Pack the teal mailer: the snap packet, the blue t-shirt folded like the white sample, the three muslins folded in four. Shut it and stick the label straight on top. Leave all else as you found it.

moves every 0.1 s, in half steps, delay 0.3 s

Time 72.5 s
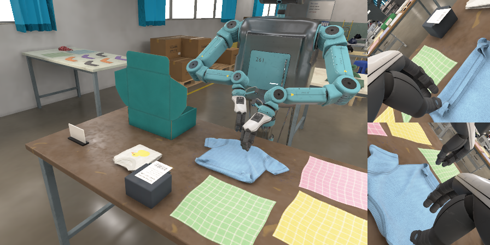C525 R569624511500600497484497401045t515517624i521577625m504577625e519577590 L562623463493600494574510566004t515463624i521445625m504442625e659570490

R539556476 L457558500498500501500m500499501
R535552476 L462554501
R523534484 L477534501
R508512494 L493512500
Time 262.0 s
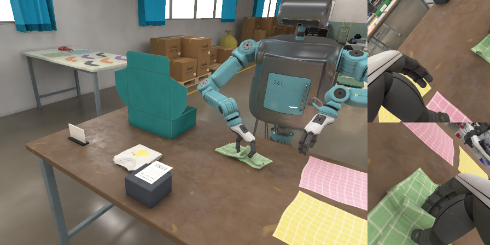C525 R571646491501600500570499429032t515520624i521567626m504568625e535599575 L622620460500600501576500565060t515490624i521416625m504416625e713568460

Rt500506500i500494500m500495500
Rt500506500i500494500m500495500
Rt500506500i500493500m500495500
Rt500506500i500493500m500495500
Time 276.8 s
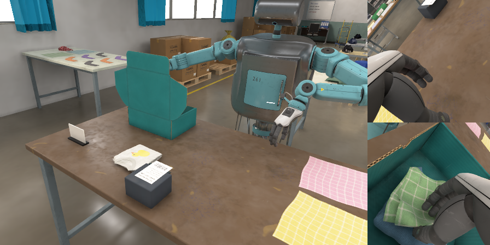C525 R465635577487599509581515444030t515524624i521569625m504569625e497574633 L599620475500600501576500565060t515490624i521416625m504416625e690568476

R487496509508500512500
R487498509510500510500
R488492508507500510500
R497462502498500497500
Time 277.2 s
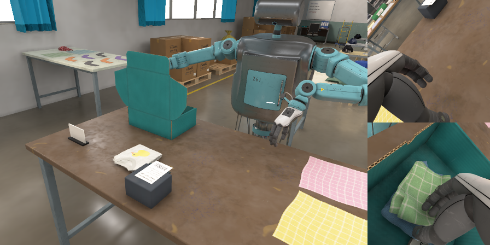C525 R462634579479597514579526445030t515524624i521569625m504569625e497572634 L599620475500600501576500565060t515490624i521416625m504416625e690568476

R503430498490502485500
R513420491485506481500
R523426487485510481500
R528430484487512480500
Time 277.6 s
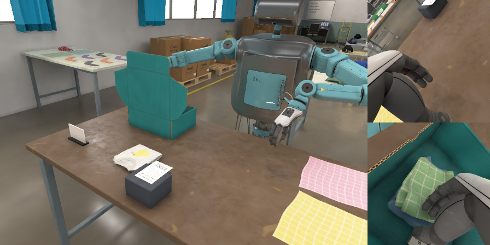C525 R460631580475595518578531446030t515524624i521569625m504569625e497571635 L599620475500600501576500565060t515490624i521416625m504416625e690568476

R528430484486514483500
R528430484486514483500
R524434486486514483500
R515458490492508488500
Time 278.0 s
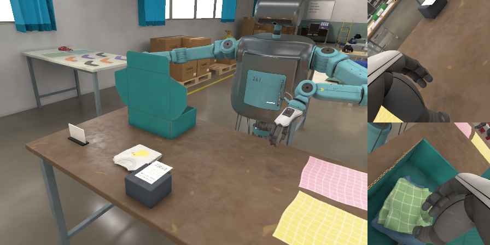C525 R465615577489599508577514438030t515524624i521569625m504569625e496566637 L599620475500600501576500565060t515490624i521416625m504416625e690568476

hold
hold
R500502500
L504502499
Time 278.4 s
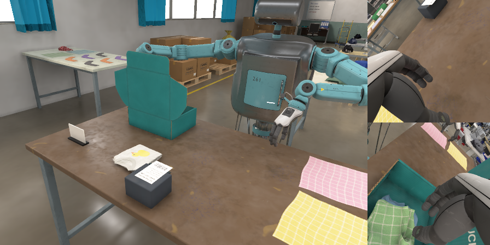C525 R470602574500600500572501431030t515524624i521569625m504569625e496563640 L599620475500600501576500565060t515490624i521416625m504416625e690568476

L528514491500494500500
L553526481499488498500
L566532477497486499500
L568532476497486499500
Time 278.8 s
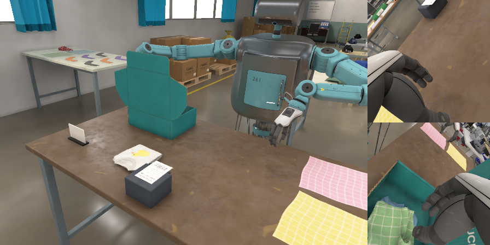C525 R470602574500600500572500431030t515524624i521569625m504569625e496563640 L599620475500600501576500565060t515490624i521416625m504416625e690568476

L566534477497486499500
L566534477497486499500
L566532477499486498500
L566532477499484498500
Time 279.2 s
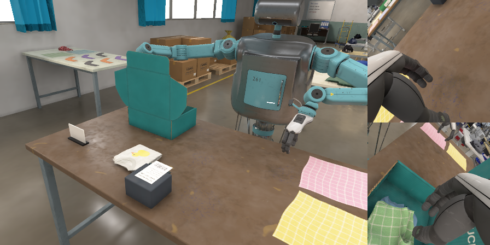C525 R470602574500600500572500431030t515524624i521569625m504569625e496563640 L612626471500600499569500572060t515490624i521416625m504416625e702568481

L566534477497484499500
L563534479497486499500
L542534486
L517536493
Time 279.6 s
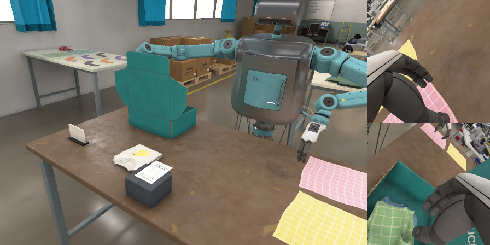C525 R470602574500600500572500431030t515524624i521569625m504569625e496563640 L626633466501600498561501579060t515490624i521416625m504416625e712565487

L504538495
L503538498
L503528498
L502518499
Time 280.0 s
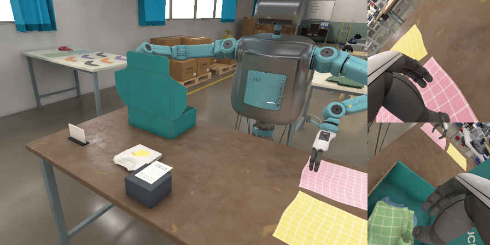C525 R470602574500600500572500431030t515524624i521569625m504569625e496563640 L635640463501600497556502583060t515490624i521416625m504416625e716564490

hold
hold
L500502500
Lt500500501
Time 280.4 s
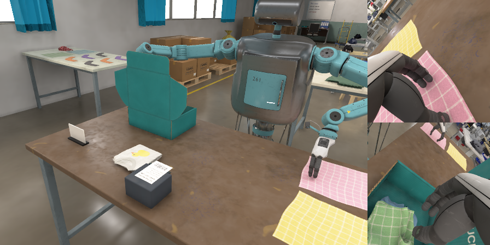C525 R470602574500600500572500431030t515524624i521569625m504569625e496563640 L636646462501600497556502583060t515490624i521416625m504416625e715567490

L498502501
L491502504
L481502511e485506488
L463502520t502500500
L446502527
L438502533t503500500
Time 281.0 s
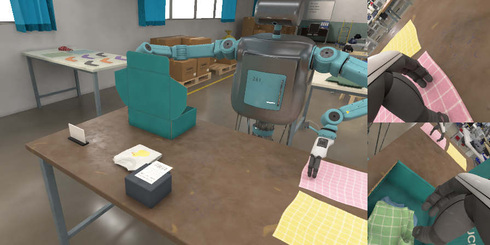C525 R470602574500600500572500431030t515524624i521569625m504569625e496563640 L635646463502600497556501583060t513491625i521416625m504416625e714567490

L436502534
L436502534
L436502534t503499500
L436502531
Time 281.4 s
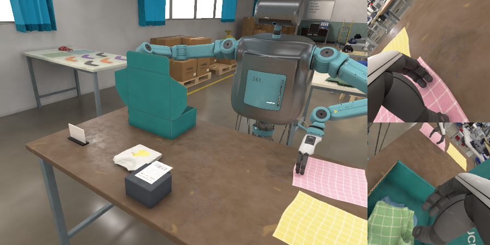C525 R470602574500600500572500431030t515524624i521569625m504569625e496563640 L624646468502600497556501583060t514491625i521416625m504416625e707572486

L435502532e435530486
L436502534t503499500e432528488
L438502533e432530493
L438502533e433530497
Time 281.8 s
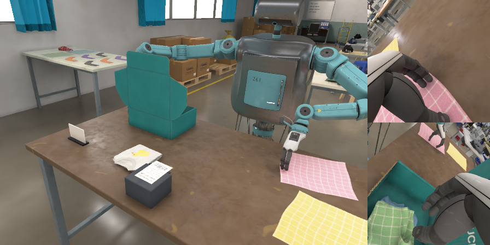C525 R470602574500600500572500431030t515524624i521569625m504569625e496563640 L611646475502600497556501583060t515491624i521416625m504416625e695580482

L436502531t502499500e432528500
L436502531e432526503
L436502531e431524505
L438502533e431522508
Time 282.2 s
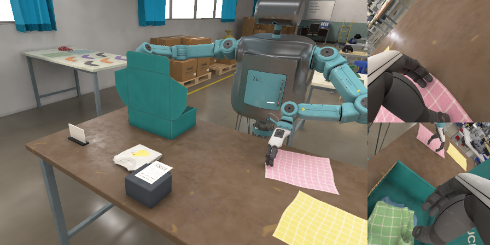C525 R470602574500600500572500431030t515524624i521569625m504569625e496563640 L597646481502600497556501583060t516491624i521416625m504416625e681586480

L438502533e431520513
L438502533e432518514
L436502531e432514517
L436502531e434512520
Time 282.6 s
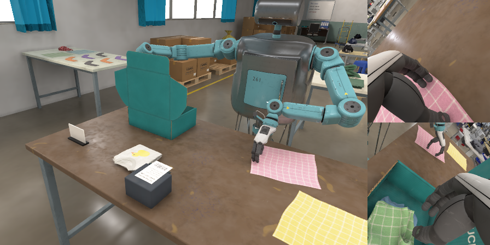C525 R470602574500600500572500431030t515524624i521569625m504569625e496563640 L584647488502600497556501583060t516491624i521416625m504416625e667591481

L438502533t501499500e434510523
L438502533
L438502530
L436502531
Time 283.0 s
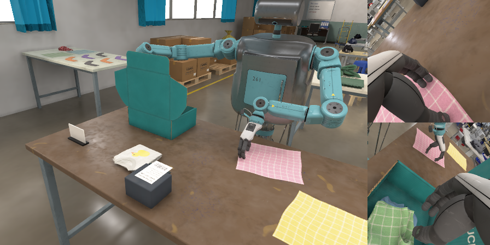C525 R470602574500600500572500431030t515524624i521569625m504569625e496563640 L571647495502600497556501583060t516491624i521416625m504416625e652594484

L439502531
L450502526
L464502517e466496518
L481502508
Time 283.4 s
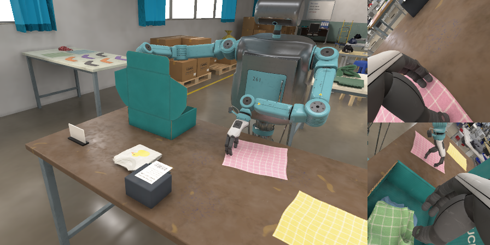C525 R470602574500600500572500431030t515524624i521569625m504569625e496563640 L558647501502600497556501583060t515490624i521416625m504416625e639595490

hold
L500502500
hold
R502498499500502500500t500497500i500503500m500503500 L500500500t501500501
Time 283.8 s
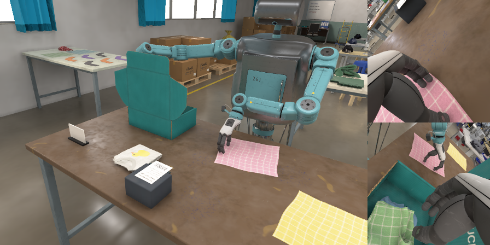C525 R470602574500600500572500431030t515524624i521569625m504569625e496563640 L551647505502600497556501583060t515490624i521416625m504416625e631595495

R515490490500510500500t500492500i500509500m500509500 L505488497
R530482480500520500500t500486500i500514500m500514500 L509474496
R538476474500524500500t500488500i500512500m500512500 L511466495
R541478472500524500500 L515468494500498500500t499500499
R551490465498524501500 L533476485500496500500
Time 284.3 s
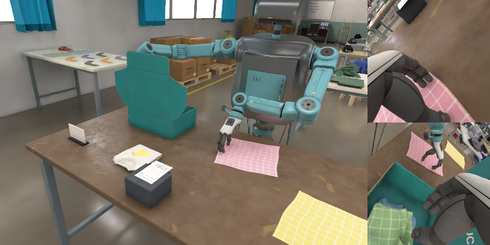C525 R472601573500600500569500427040t515520624i521574625m504575625e497562641 L552645504502600497556501583060t516491625i521416625m504416625e631595494

R563500457497524499500 L553486479501494502500
R571504455499526498500t500499500 L565492475503494501500e556496469
R568506454499526498500 L565492475503494501500
R566506455499526498500 L565492475503492501500
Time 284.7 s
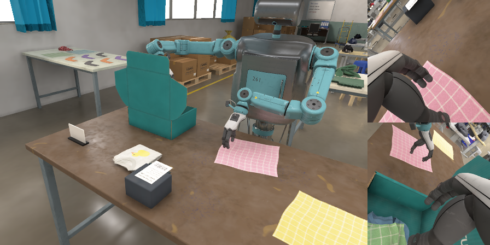C525 R482598566499600500555501416059t515510624i521584625m504584625e498555646 L557639502501600497554502584059t515490624i521416625m504416625e634593491

R568506454499526498500 L566492477503492501500
R570506453500526500500 L566492477502492499500
R567508452500526500500e490538471 L562494477500494500500e558490482
R561518454500524500500 L551498480500494500500
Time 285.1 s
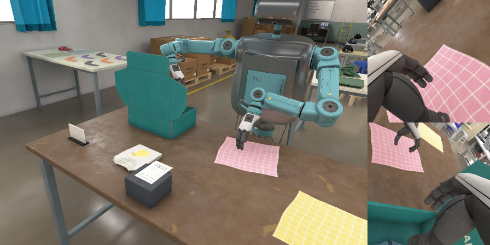C525 R497599556500600500538500407060t515509624i521584625m504584625e499553647 L571637497500600499550501587060t515491624i521416625m504416625e647593485

R555526453499522498500 L540502485500494500500
R553532454499522498500 L535506488500492500500
R552532452500522500500 L535508488500492500500
R552534452500520500500 L537508487499494498500
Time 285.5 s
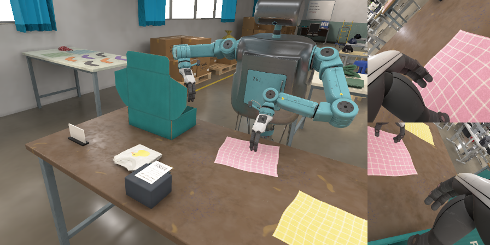C525 R511602546500600500521501402060t515509624i521584625m504584625e497562641 L584636493500600500546500589060t515491624i521416625m504416625e660592482

R552534452498520501500 L534506486497494499500
R553532454498522501500 L534508486498494501500
R553532454500522500500 L535508488500494500500
R554532451500520500500 L537506487500494500500e535490498
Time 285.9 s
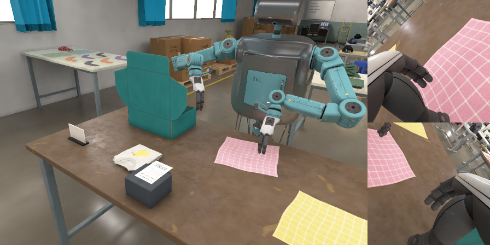C525 R522609536500600500505500400060t515509624i521584625m504584625e496575629 L591638490500600499541501591060t515491624i521416625m504416625e667592482

R552534452500520500500 L534506489500494500500e530488499
R547538456498516501500 L520506494
R542544459498514501500 L506506498
R539546461500512500500 L500506500
